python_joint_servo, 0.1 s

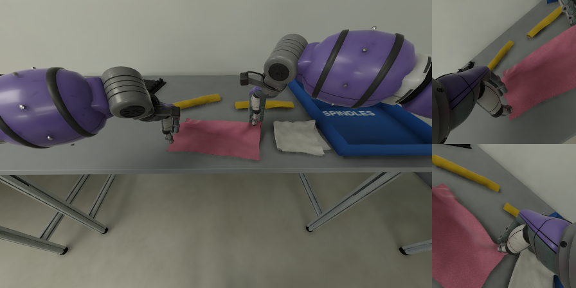R joints 125 38 -93 93 68 -72 58, 606 -125 924, -14 0 -99, 99 3 -14, 0, tips 14 35 126, 22 48 125, 4 48 126, -13 47 122. L joints 115 49 -86 116 52 -74 67, 552 137 908, 2 0 -100, -100 7 -2, 32, tips 15 -23 125, 21 -70 126, 4 -70 126, -12 -70 122. Torso joints 357. Base. Head 0 46. Camera 187 0 1238, 70 0 -72, 0 -100 0
right.servo_j([2.184, 0.665, -1.626, 1.632, 1.193, -1.261, 1.009])
right.gripper.move(0.000)
right.move_thumb(0.014, 0.035, 0.126)
right.move_index(0.022, 0.048, 0.125)
right.move_middle(0.004, 0.048, 0.126)
right.move_ring(-0.013, 0.047, 0.122)
left.servo_j([2.014, 0.863, -1.505, 2.019, 0.900, -1.291, 1.161])
left.gripper.move(0.032)
left.move_thumb(0.015, -0.023, 0.125)
left.move_index(0.021, -0.070, 0.126)
left.move_middle(0.004, -0.070, 0.126)
left.move_ring(-0.012, -0.070, 0.122)
torso.move(0.357)
base.move(0.000, 0.000, 0.000)
head.move(0.000, 0.800)

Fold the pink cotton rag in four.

right.gripper.move(0.001)
right.move_thumb(0.016, 0.049, 0.122)
right.move_index(0.021, 0.043, 0.123)
right.move_middle(0.004, 0.044, 0.124)
right.move_ring(-0.013, 0.048, 0.122)
left.servo_j([2.004, 0.874, -1.506, 2.048, 0.892, -1.299, 1.177])
left.move_thumb(0.015, -0.023, 0.124)
head.move(0.000, 0.798)
